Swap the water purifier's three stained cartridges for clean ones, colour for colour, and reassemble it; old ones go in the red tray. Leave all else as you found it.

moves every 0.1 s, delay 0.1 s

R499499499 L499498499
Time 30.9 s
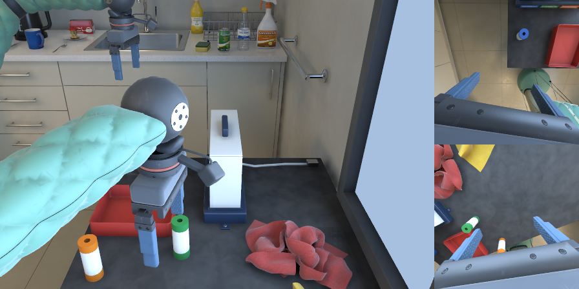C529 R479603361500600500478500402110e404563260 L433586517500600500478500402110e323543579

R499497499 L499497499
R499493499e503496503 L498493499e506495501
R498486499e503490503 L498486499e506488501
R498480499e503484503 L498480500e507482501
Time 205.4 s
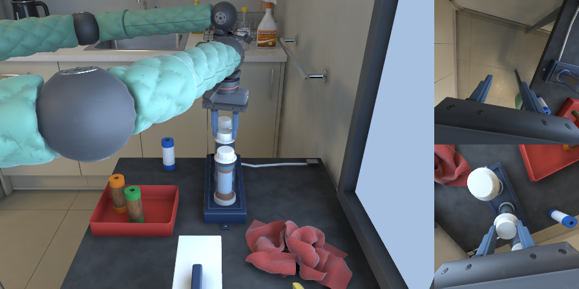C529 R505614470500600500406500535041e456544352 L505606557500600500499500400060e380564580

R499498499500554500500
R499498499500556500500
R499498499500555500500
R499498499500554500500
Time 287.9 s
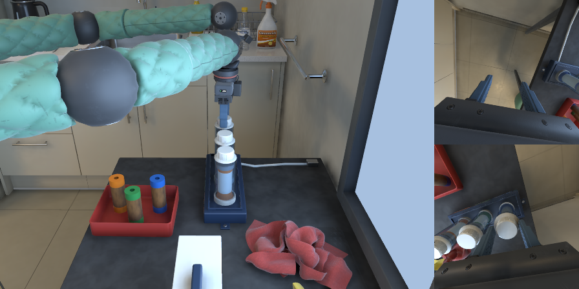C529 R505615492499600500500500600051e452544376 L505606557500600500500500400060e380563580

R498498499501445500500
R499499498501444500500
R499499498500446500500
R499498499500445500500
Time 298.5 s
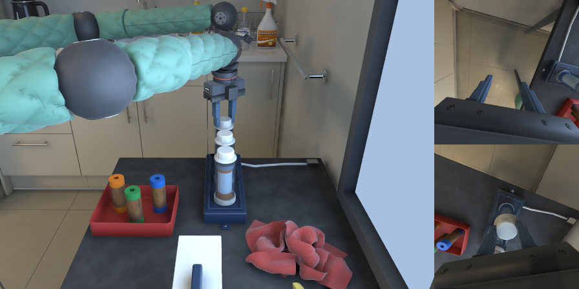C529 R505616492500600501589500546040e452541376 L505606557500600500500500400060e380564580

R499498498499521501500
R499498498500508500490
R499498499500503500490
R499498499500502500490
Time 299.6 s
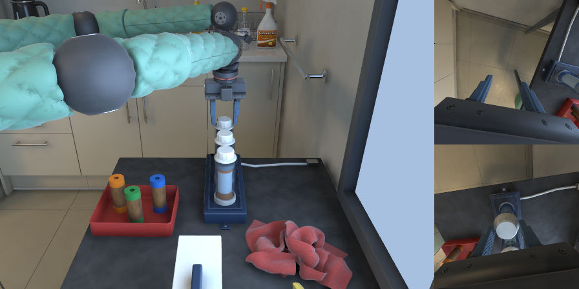C529 R505616492499600500600501508054e451540377 L505606557500600500500500400060e380563580

R499495498
R499488498
R498482495
R497478490
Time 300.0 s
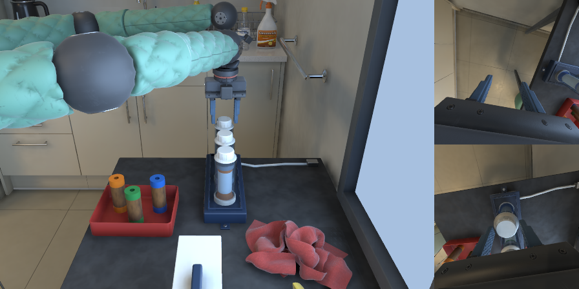C529 R505614492499600500600501508054e451539377 L505606557500600500500500400060e380564580

R497480478
R497487465
R496494454
R495497447500501500500
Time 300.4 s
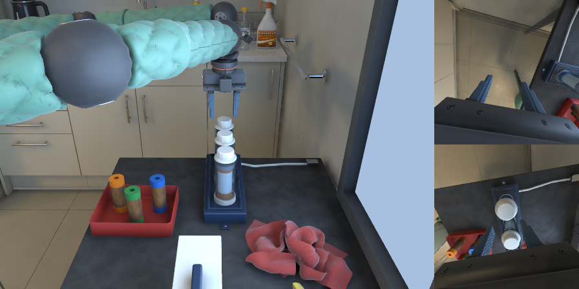C529 R504607483500600500600500507054e452534367 L505606557500600500500500400060e380563580

R495498445
R494497445
R494497444500501501500
R494498444
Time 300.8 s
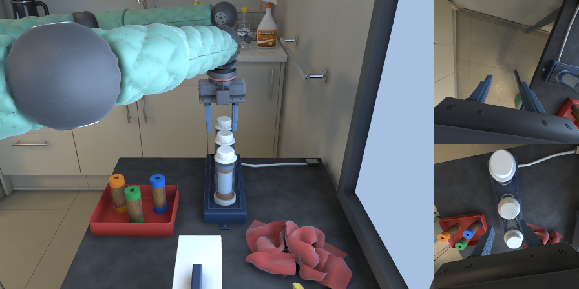C529 R502606460500600500600500507054e454530343 L505606557500600500500500400060e380564580

R495499443500501500500e496499456
R495498444
R494497444499501500497
R494498443499501501497
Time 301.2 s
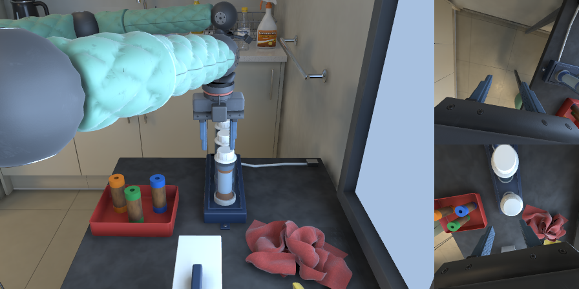C529 R500606436500600501600500505054e451527320 L505606557500600500500500400060e380564580

R494498444500501501500
R495498445
R495497444500501500500
R494497445e485503462
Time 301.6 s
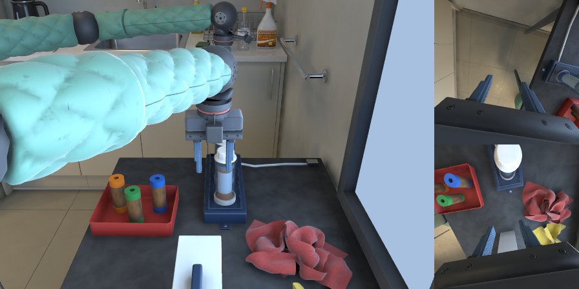C529 R497606411500600500600500504051e445527297 L505606557500600500500500400060e380564580

R494497443499501500500e483504461
R495498444e482506462
R495499443500501501500e480506462
R494498444
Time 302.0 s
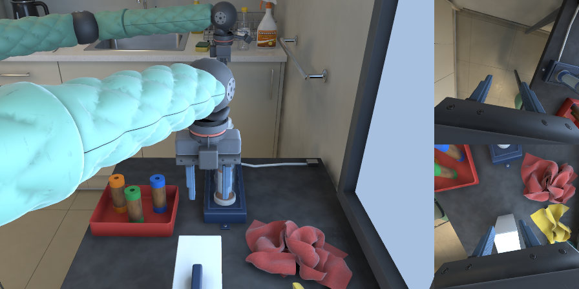C529 R495605390500600500600500503051e435527277 L505606557500600500500500400060e380564580

R494497445500501500500
R494498444
R495498446500501500500
R495498453e480506476
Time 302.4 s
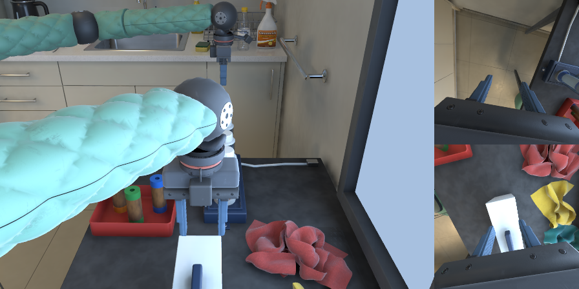C529 R493605362500600500600500501051e422530258 L505606557500600500500500400060e380564580

R496498461499501500500e485502484
R497498471
R498499484
hold
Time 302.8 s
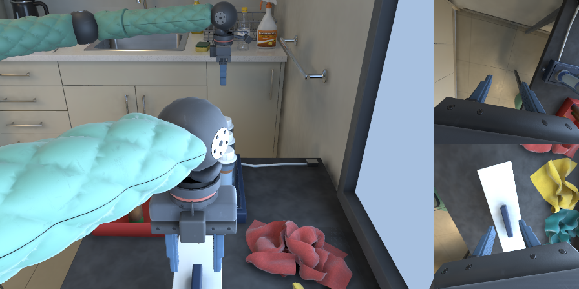C529 R491604346500600500600500500051e413531247 L505606557500600500500500400060e380564580

hold
hold
R499498499
R499502499
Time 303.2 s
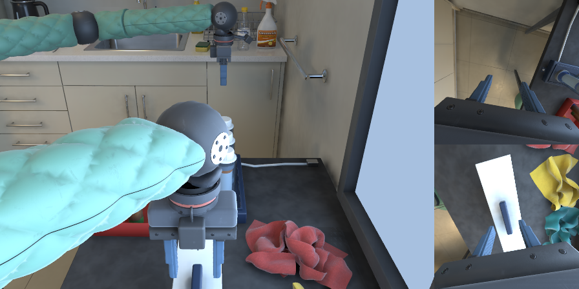C529 R491605344500600500600500500051e412532246 L505606557500600500500500400060e380564580

R499508500
R499516501
R499522501
R499523499
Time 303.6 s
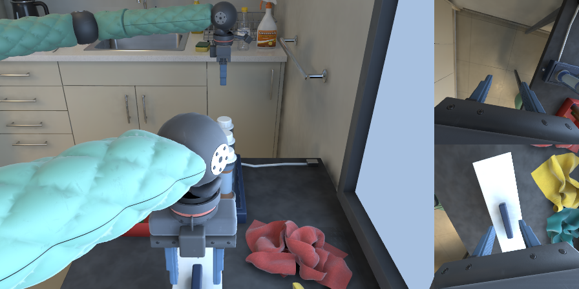C529 R491610345500600500600500500051e412533246 L505606557500600500500500400060e380564580

R499518499501501500500
R499511499
hold
hold
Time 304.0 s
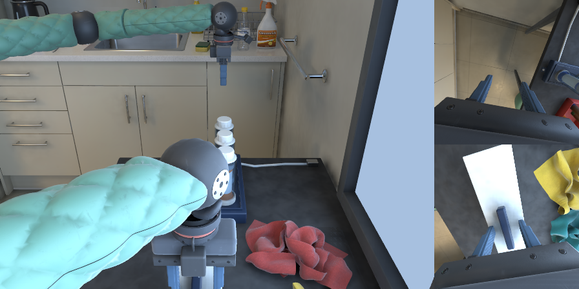C529 R491617345500600500600500499051e413537247 L505606557500600500500500400060e380564580

R499499499500500500460
R499499499500500500460
R499499499500500500460
R499499499500500500460
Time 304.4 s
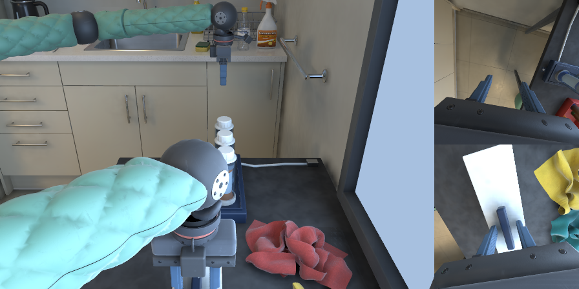C529 R491617345500600500600500499030e414537247 L505606557500600500500500400060e380564580

hold
hold
R499498499
R499492500
R499484502e506494507
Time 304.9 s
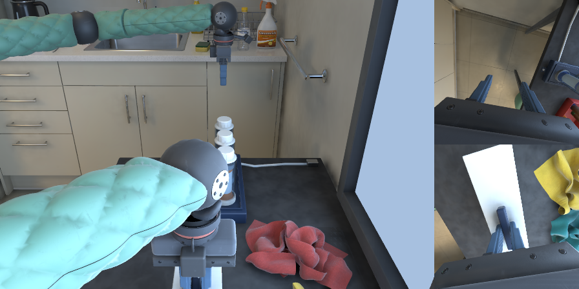C529 R491617345500600500600500499016e414537247 L505606557500600500500500400060e380564580

R500474510e509487512
R501467520
R502463531
R503464538
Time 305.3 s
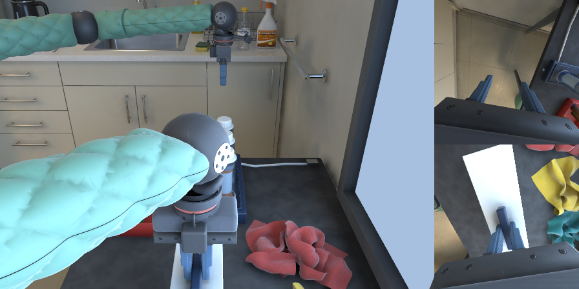C529 R492608349499600500600501499016e415532250 L505606557500600500500500400060e380564580

R505464543
R504465543
R503464543e523482537
R503465541e521482537
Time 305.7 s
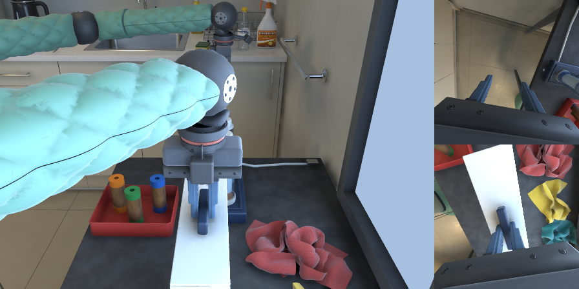C529 R494593368499600500600501499016e424525262 L505606557500600500500500400060e380564580

R503464541e521484539
R504465541e520485541
R504465542e519485542
R504466542e518487543
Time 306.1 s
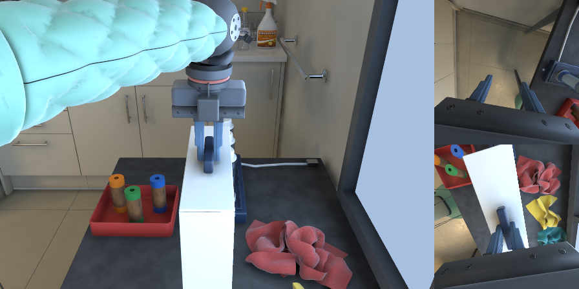C529 R496578386499600500600501499016e431515277 L505606557500600500500500400060e380564580

R504472544e518489546
R504478547
R504485551
R504493552
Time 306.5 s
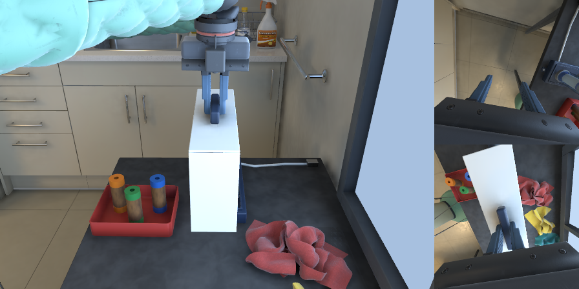C529 R499566407499600500600501499016e438509295 L505606557500600500500500400060e380564580

R504497554
R505497553
R504498551
R504498552
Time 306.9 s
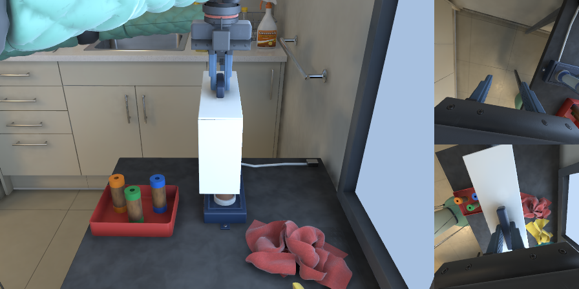C529 R501565431499600500600501499016e444508316 L505606557500600500500500400060e380564580

R504498553
R504497553
R504497548
R504498542
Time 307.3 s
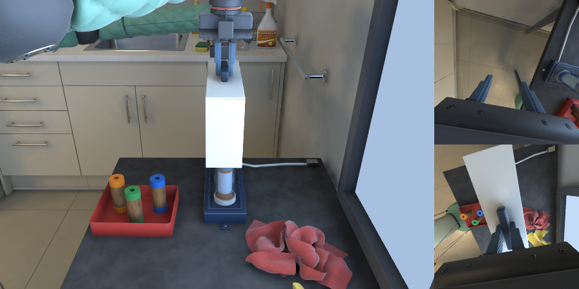C529 R504565454499600500600501499016e447509339 L505606557500600500500500400060e380564580

R502498530
R501498517
R500497506
hold
